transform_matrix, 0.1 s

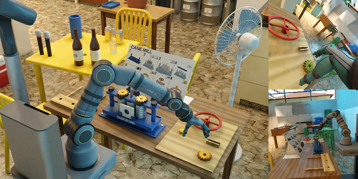R 388 -377 97, 0 1 -100, 53 -85 -1, 81, tips 13 -9 104, 18 87 105, 3 88 105. Base. Camera -652 -720 985, 72 46 -52, 53 -85 0
matrix: 0.850 0.527 -0.005 0.388 0.527 -0.850 0.006 -0.377 -0.001 -0.007 -1.000 0.097; gripper: 0.081; thumb: 0.013 -0.009 0.104; index: 0.018 0.087 0.105; middle: 0.003 0.088 0.105
base: 0.000 0.000 0.000

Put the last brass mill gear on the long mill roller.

matrix: 0.831 0.556 0.003 0.381 0.556 -0.831 0.001 -0.425 0.003 0.000 -1.000 0.062; index: 0.018 0.088 0.105; middle: 0.003 0.087 0.105
